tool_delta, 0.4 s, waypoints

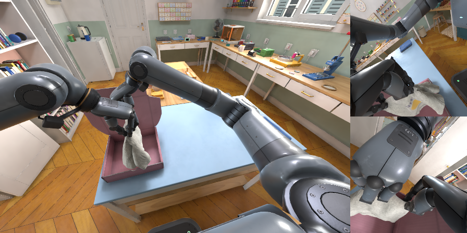R -194 312 352, 0 100 0, -99 0 -11, 0, tips 13 39 123, 24 51 125, 6 45 63, -14 43 56. L -160 310 254, 1 100 -1, -94 0 -35, 0, tips 15 -37 124, 24 -50 125, 6 -50 123, -13 -48 121. Base. Head -14 43. Camera 578, 0 68 73, 100 0 0

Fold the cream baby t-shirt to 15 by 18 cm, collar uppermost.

R504538508500500500500t506521492i498479490m500500500r500500500 L495537508500500500500t505473489i499518492m500506497r500499500 B500500500 E501500
